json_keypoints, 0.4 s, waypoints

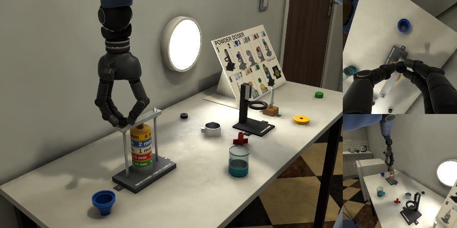R 742 85 206, 0 0 -100, 84 54 0, 17, tips 0 -20 176, 15 20 178, -15 19 177. Base. Camera -2 564 604, 69 -60 -41, -66 -75 -2
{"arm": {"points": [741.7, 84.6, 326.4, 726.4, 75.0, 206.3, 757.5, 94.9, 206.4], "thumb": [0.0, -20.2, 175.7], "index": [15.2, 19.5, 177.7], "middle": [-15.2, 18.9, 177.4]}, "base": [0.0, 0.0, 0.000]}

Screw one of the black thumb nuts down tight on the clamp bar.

{"arm": {"points": [741.1, 84.6, 327.6, 719.4, 83.0, 207.5, 763.3, 87.5, 207.6], "thumb": [0.0, -24.4, 175.9], "index": [15.2, 23.7, 178.2], "middle": [-15.2, 23.3, 177.6]}}
